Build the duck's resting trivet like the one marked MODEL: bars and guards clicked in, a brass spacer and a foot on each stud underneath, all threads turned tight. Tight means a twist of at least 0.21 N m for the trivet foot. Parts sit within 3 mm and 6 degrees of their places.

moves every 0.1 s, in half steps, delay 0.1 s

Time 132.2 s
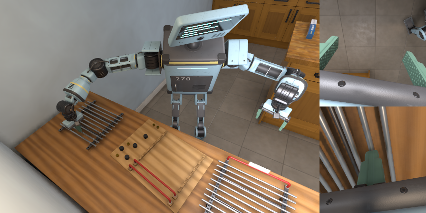C546 R349727430499600499447499415000e389650490 L627696404499600500430500571110e672666461

R497510503
R496488499
R484484479
R476490461
R484522470
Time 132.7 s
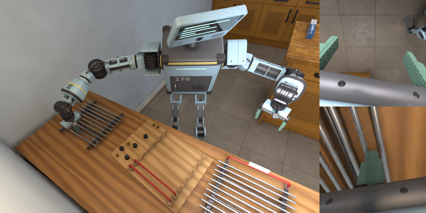C546 R345725425500600500447500415000e390650484 L626695404500600500430500571110e672666461

R494548489
R497538501
R497534503
R497510501
R497488501
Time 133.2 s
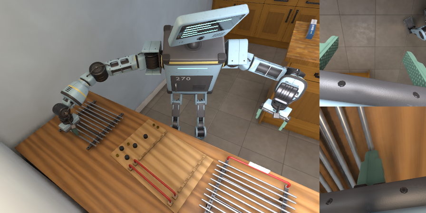C546 R345727424500600500447500415000e391651481 L627696404500600500430500571110e672666461

R497484501
R500486504
hold
hold
hold
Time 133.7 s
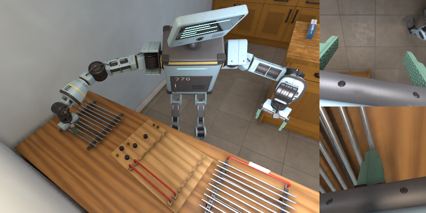C546 R345725424500600500447500415000e391650482 L626696404500600500430500571110e672666461

hold
R502500501500500500524
hold
hold
hold
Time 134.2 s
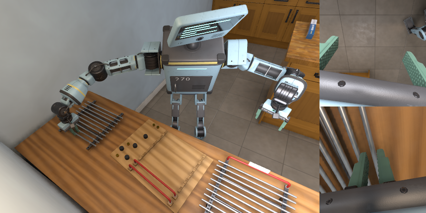C546 R345725424500600500447500415023e390650482 L626696404500600500430500571110e672666461

hold
hold
R500488500
R500466500
R510442491502502501500
R532424478502504501500
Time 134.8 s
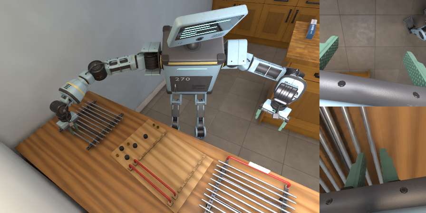C546 R345720424500600500447500415024e390649483 L626696404500600500430500571110e672666461

R558430460501508503500
R583454446503514503500
R598476435505518504500e507480471
R601484432505520504500
R601484432505520504500
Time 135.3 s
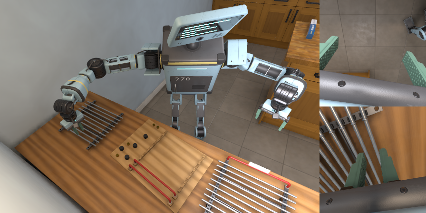C546 R368706408496600504436500423024e391643479 L626696404500600500430500571110e672666461

R603488432505518504500
R603490432503518503500
R601492432503518503500
R601492432504516501500e540484423
R603492432504516501500e547484422
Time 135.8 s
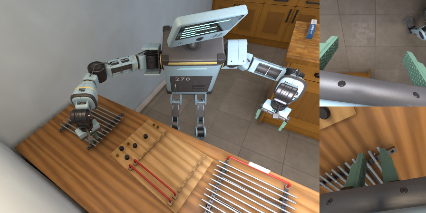C546 R396703390493599509424501435024e400639461 L626695404500600500430500571110e672666461

R600492434503516503500e553488424
R598496435503514503500e560494422
R584496444501510503500e555498435
R563498460502508501500e545496455
R535498477500506500500e526496476
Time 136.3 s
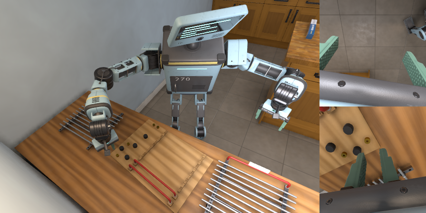C546 R418701375492599512417500444024e412638445 L626695404500600500430500571110e672666461

R514500492e508504490
Re499500502
hold
hold
B500499505
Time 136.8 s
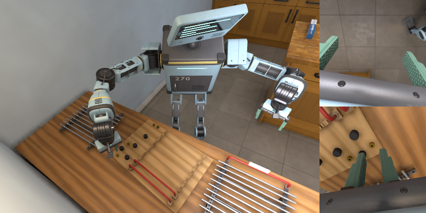C546 R421701373492599512416500445024e416637442 L626695404500600500430500571110e672666461

B499498518
B497496535
B496494550
B496493559
B495492562
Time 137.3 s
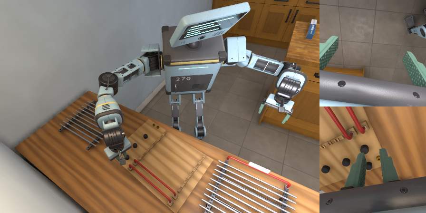C546 R437701362491599511423500436024e421637432 L637696417500600500422500562110e675666475

B495492558
B497494548
B498496532
B499499514
hold
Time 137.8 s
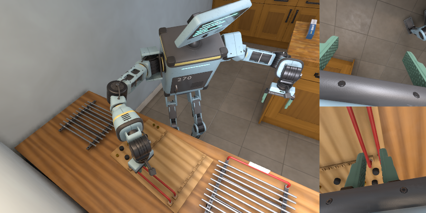C546 R462701349489599509436500423024e436637413 L649696438500600500412500547110e676666506

hold
hold
hold
hold
R510516502497500497500
R520534503494500493500
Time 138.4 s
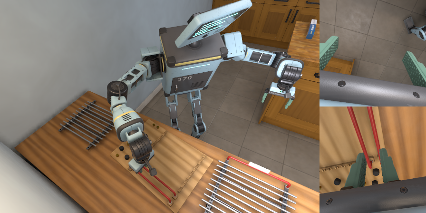C546 R461701349489599509436500423024e436637413 L649696438500600500412500548110e676666506

R533556504491500490500
R541574505488500487500
R535580505492500488500
R520572503495500492500
R510558502
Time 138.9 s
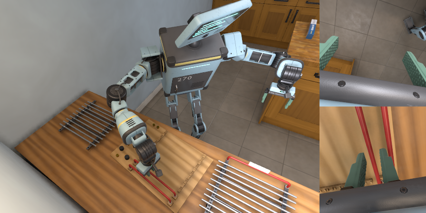C546 R469717350498600501436500423024e433644414 L649696438500600500412500548110e676666506

R502540501
R500520500
R500506500
hold
hold
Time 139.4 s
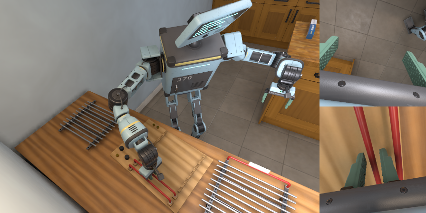C546 R471726350500600500436500423024e434649413 L649696438500600500412500548110e676666506

R500500500500500500476
hold
hold
hold
R499486497
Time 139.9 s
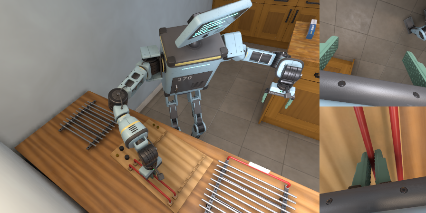C546 R471726350500600500436500423009e434649413 L649696438500600500412500548110e676666506

R499464497
R500432500
R499400502e492450505
R486386509
R461392524
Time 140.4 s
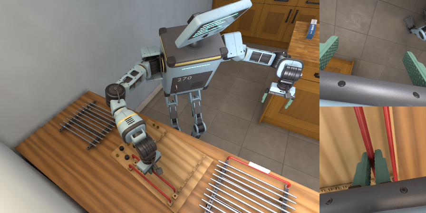C546 R470706351500600500436500423009e431639416 L649696438500600500412500548110e676666506

R431422540500498500500
R406460554502496501500
R392488563502496501500
R391498565
R391500565500496500500
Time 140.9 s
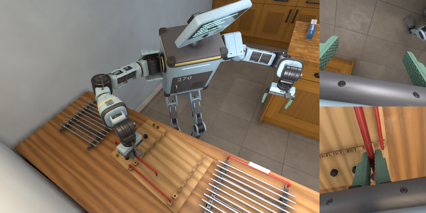C546 R448695364500600500438500422009e414636429 L649696438500600500412500548110e676666506

R391500565502496501500
R389500565502496501500
R391500565502496501500
R391500565500496500500
R391500565500496500500
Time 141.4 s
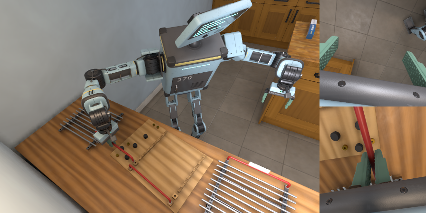C546 R418695382500600500441500419009e396643452 L649696438500600500412500548110e676666506

R389500565
R389500565501498503500
R391498565502496501500e489530567
R391498565502496501500e492532559
R391500565
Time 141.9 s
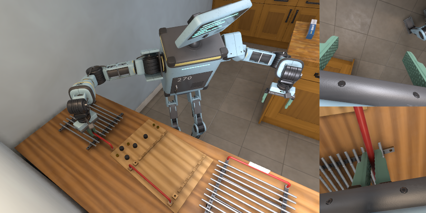C546 R388695400500600501444501417009e389651473 L649696438500600500412500548110e676666506

R389500565499498502500
R389500565499496502500
R391500565e500512528
R392500563502498501500e502508518
R393500562502496501500e500500504
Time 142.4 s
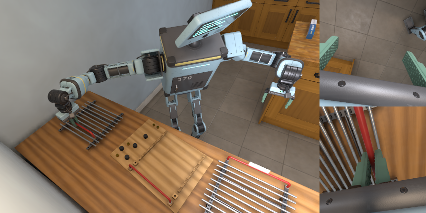C546 R355695419500600500446500416009e389656486 L649696438500600500412500548110e676666506

R409500553
R434498537
R462498522
R484498507
hold
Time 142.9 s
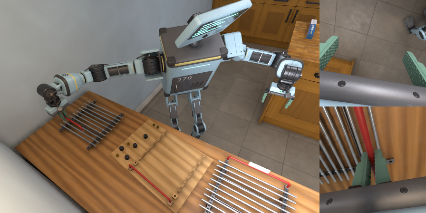C546 R339695429500600501447501415009e388655485 L649696438500600500412500548110e676666506

hold
hold
R501518485
R503540471
R505566455
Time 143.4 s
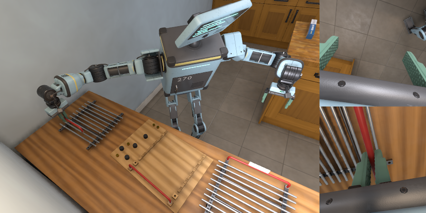C546 R339699426500600502447501415009e389654483 L649696438500600500412500548110e676666506

R506586446497498501500
R502584460e504502467
R501570481e502508477
R501546492
R501530498
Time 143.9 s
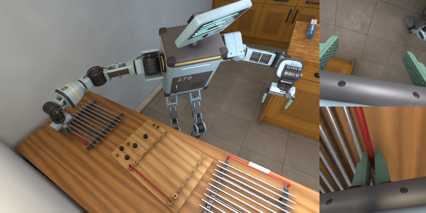C546 R340719417499600501448500415009e389654475 L649696438500600500412500548110e676666506

R500520500
R500516500
R500510500
hold
hold
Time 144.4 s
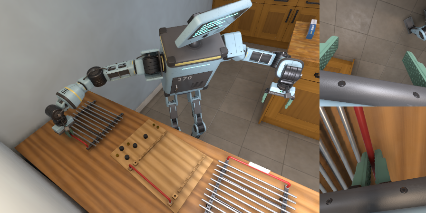C546 R340723417499600500448500415009e389654475 L649696438500600500412500548110e676666506

R500500500500500500510
R500500500500500500509
hold
hold
R500496500
R500476500
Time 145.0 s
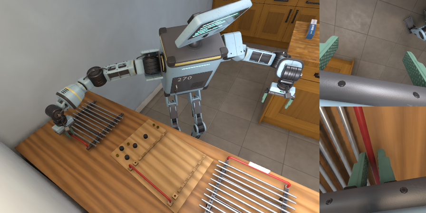C546 R340723417499600500448500415018e389654475 L649696438500600500412500548110e676666506

R504454495
R526434482502502501500
R551426468
R577448450502502501500
R597476437503504503500
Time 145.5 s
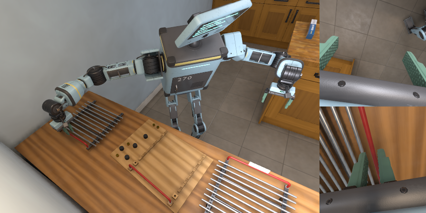C546 R351707410498600501447500415018e389653476 L649696438500600500412500548110e676666506

R606490429503504503500
R606492429502504501500
R606492431502504501500
R606492431503504503500
R606492429503506503500
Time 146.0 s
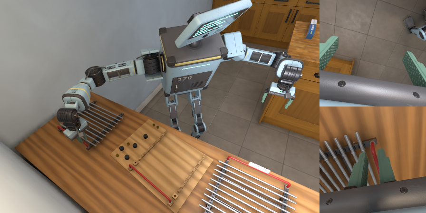C546 R377705393495600503444500417018e390649468 L649696438500600500412500548110e676666506

R606494429
R606494431501504503500e531470426 Le500500500
R606494431501504503500e539468421
R606492429501504503500e545466417
R606496431502504501500
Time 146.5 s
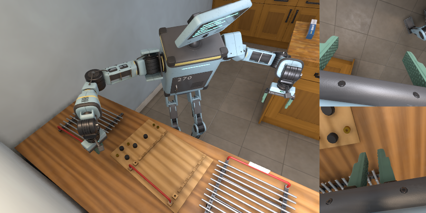C546 R406703374493600506440500420018e398642449 L649696438500600500412500548110e676666506

R606494429501504503500
R606496431
R606496431501502503500
R606496431501504503500
R604498431501504503500
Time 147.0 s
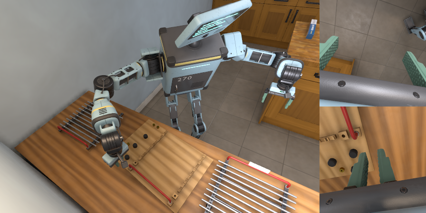C546 R435702355490599508438500422018e417637426 L649696438500600500412500548110e676666506

R598498435
R576498452502502501500
R551498468
R524498483
R506500496
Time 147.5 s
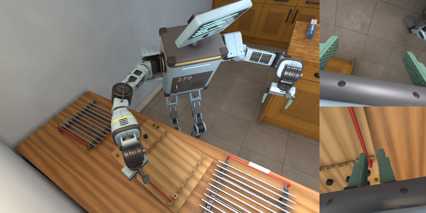C546 R456701341489599510436500423018e443639410 L649696438500600500412500548110e676666506

hold
hold
hold
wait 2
R498500499
hold
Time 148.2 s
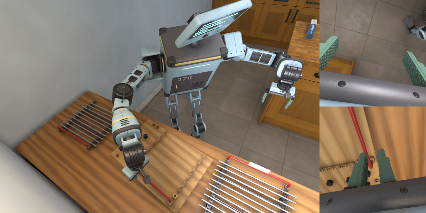C546 R455701341489599509436500423018e442639410 L649696438500600500412500548110e676666506

hold
hold
R510516502496500499506
R520534503494500493500
R532558506491500490500
R540574507488500487500e478522507
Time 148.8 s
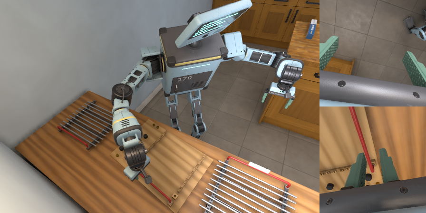C546 R458706342492599506436500423024e439641411 L649696438500600500412500548110e676666506

R532580506490500488500
R520572503495500492500
R508558501
R503540499498500499500
R500520500
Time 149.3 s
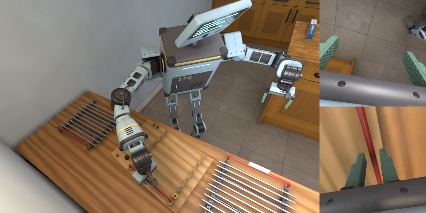C546 R464725343499600501436500423024e438649411 L649696438500600500412500548110e676666506

hold
R500500500
hold
R500500500500500500476 L500500500500500500460
R498500499 L500500500500500500460
L500500500500500500460
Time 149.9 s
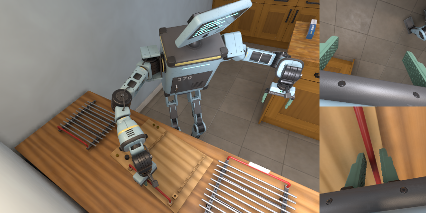C546 R465726343499600500436499423024e438649411 L649696438500600500412500548110e676666506

L500500500500500500460
L500500500500500500460
L500500500500500500460
L500500500500500500460
L500500500500500500461
